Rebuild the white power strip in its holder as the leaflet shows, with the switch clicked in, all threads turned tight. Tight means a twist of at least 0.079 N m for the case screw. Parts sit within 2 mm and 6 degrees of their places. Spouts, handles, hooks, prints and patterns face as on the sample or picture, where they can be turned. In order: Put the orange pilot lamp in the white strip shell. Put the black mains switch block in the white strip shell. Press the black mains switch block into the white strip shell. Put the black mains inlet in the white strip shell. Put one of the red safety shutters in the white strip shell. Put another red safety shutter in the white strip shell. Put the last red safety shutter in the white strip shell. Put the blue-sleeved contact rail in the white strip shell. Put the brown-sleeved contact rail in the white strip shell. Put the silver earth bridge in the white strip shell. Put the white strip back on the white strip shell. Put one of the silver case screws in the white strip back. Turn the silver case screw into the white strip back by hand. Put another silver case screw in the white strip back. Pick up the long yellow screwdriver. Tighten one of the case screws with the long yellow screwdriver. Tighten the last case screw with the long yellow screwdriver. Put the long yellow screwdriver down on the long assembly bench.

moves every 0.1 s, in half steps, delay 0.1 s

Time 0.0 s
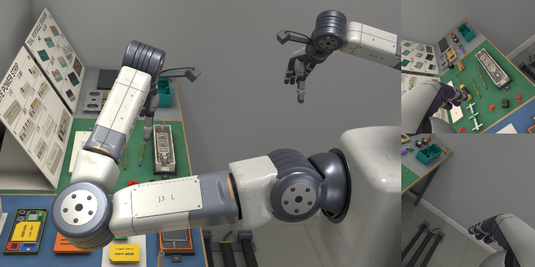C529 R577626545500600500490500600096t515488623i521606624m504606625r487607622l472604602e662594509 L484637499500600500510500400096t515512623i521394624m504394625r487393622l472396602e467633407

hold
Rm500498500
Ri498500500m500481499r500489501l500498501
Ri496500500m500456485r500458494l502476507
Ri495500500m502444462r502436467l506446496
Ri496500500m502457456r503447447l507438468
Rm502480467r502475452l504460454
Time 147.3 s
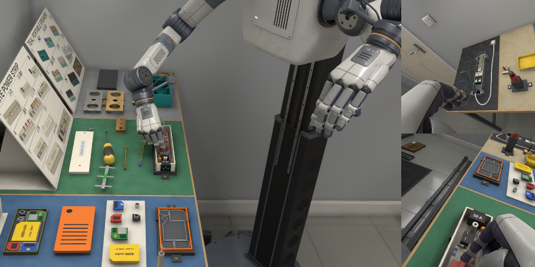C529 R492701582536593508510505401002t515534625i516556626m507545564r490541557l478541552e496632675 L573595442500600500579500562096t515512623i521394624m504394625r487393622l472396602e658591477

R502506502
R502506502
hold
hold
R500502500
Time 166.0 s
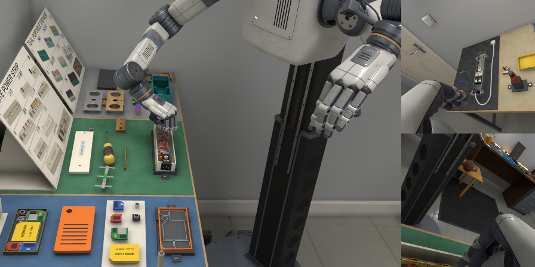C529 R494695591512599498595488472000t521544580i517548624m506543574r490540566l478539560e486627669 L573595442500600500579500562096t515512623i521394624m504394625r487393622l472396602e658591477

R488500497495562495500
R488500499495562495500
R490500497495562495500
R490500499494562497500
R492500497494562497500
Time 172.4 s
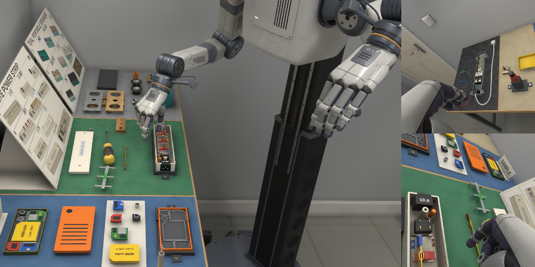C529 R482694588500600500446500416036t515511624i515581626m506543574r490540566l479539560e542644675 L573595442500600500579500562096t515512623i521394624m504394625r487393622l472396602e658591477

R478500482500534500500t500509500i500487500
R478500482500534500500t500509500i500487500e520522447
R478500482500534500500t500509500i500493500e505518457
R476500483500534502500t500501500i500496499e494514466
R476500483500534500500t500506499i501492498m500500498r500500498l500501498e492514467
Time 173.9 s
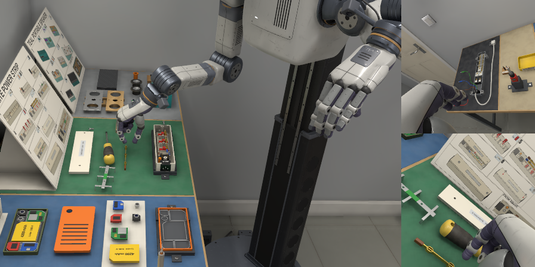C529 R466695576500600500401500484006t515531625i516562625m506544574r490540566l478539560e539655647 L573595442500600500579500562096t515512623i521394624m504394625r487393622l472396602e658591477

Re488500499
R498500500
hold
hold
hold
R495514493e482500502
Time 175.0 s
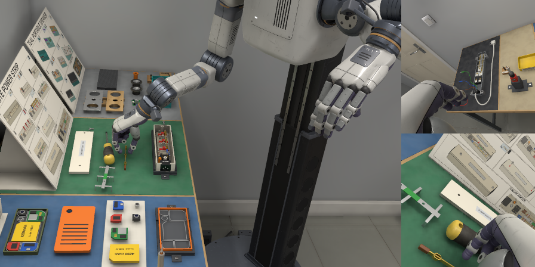C529 R463705573500600500401500489006t515531625i516562625m506544574r490540566l478539560e531655647 L573595442500600500579500562096t515512623i521394624m504394625r487393622l472396602e658591477

R502516500
R500508500
hold
R500502500
R500500500t500506499i500496500
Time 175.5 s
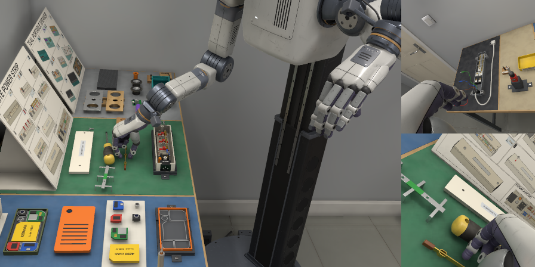C529 R463707573500600500401500489006t515531625i516562625m506544574r490540566l478539560e532655647 L573595442500600500579500562096t515512623i521394624m504394625r487393622l472396602e658591477

hold
Ri500496500
Rt500504500i501496500
Ri501496500
Rt499503500i500496500
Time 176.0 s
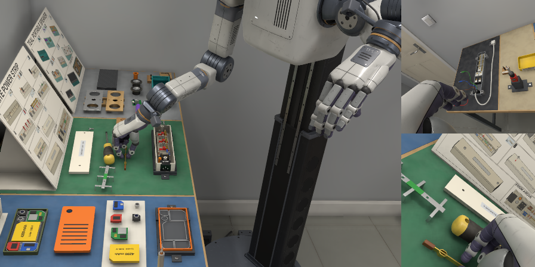C529 R463707573500600500401500489000t515538624i516556625m506544574r490540566l478539560e532655647 L573595442500600500579500562096t515512623i521394624m504394625r487393622l472396602e658591477

Rt499504500i500495500
Rt500504500i500496500
Rt501500500
Rt501504498i501495498m500500499r500500499l501500499
Rt501508496i502492496m500500497r500500497l501500497
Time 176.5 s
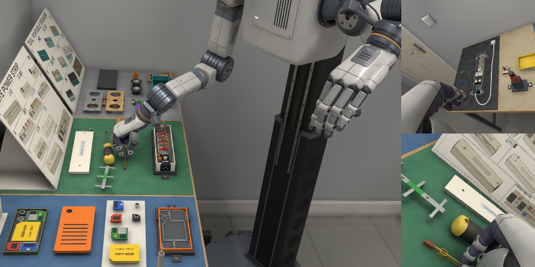C529 R463707573500600500401500489000t515539625i516553626m506544574r490540566l478539560e532655647 L573595442500600500579500562096t515512623i521394624m504394625r487393622l472396602e658591477

Ri501493497
Rt500509497i501493497m500500497r500500497
Rm500500497r500500497l501500497
Rt501508498i501492497m500500497
Rm500500497r500500497
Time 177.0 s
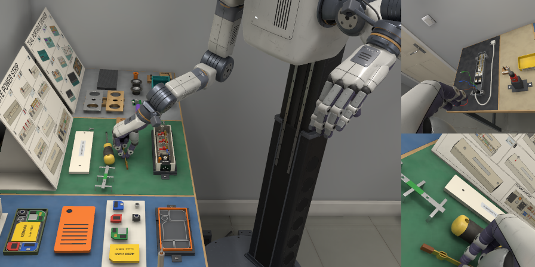C529 R463707573500600500401500489000t515540624i517552625m506544569r490540561l479539555e532655647 L573595442500600500579500562096t515512623i521394624m504394625r487393622l472396602e658591477

Rm500500497r500500497l500500498
hold
Rm500500497r500501497l500501498
hold
Rm500500497l500501498
hold
Rm500501498r499501499l500501499
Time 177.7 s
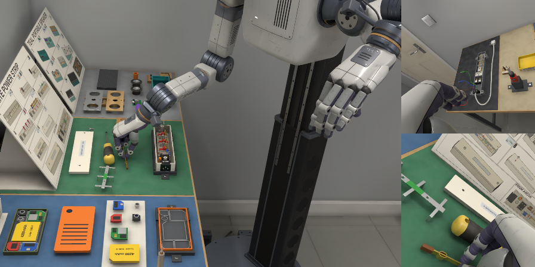C529 R463707573500600500401500489000t515541624i517552625m506544563r490541557l478541551e532655647 L573595442500600500579500562096t515512623i521394624m504394625r487393622l472396602e658591477

hold
R500494500
R500484500r500502499l500501500
R504466502
R509444507500502502500
R524432517500504504500
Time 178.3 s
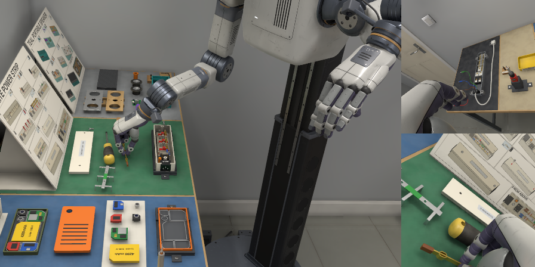C529 R464701573500600500401500489000t515541624i517552625m506545563r490543556l478542551e532655648 L573595442500600500579500562096t515512623i521394624m504394625r487393622l472396602e658591477

R542432529501506506500
R565448543499510506500e553490544
R583468557499512508500
R590492562499514508500
R585508559499512508500e580468561
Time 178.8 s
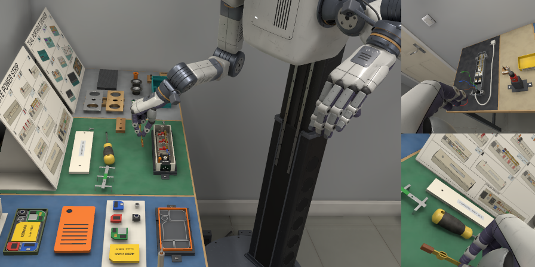C529 R479691584494600499400494497000t515541624i517552625m506545563r490543556l478542551e547651658 L573595442500600500579500562096t515512623i521394624m504394625r487393622l472396602e658591477

R568522546499510508500e551470555
R546536531501506506500e529478539
R526536517500504502500e516488518
hold
hold
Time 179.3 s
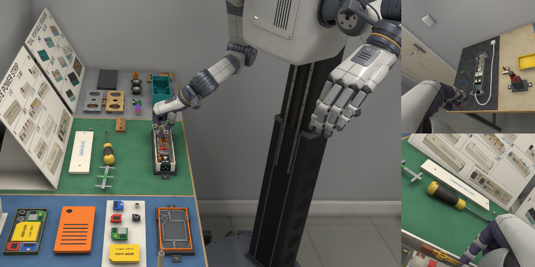C529 R489697591490599499401490503000t515541624i517552625m506545563r490543556l478542551e555647667 L573595442500600500579500562096t515512623i521394624m504394625r487393622l472396602e658591477

hold
R502506500500498502500
R504512502500498504500
R504514502
R500512500
hold
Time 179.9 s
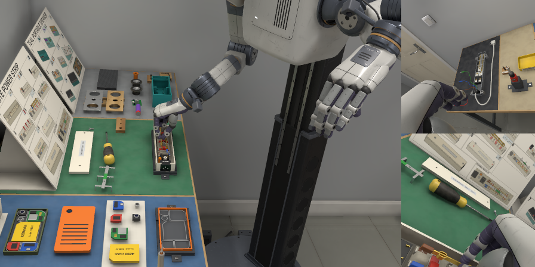C529 R490698591488599499401488502000t515541624i517552625m506545563r490543556l478542551e555646667 L573595442500600500579500562096t515512623i521394624m504394625r487393622l472396602e658591477

hold
R500500500
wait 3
R500502500
R500504500t502508498
R500506500
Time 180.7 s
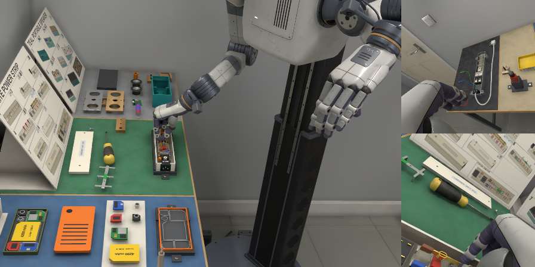C529 R490700591488599499401488502000t515540624i517552625m506545563r490543556l478542551e555646667 L573595442500600500579500562096t515512623i521394624m504394625r487393622l472396602e658591477

R500506500
R500508500
R500506500
R500506500
hold
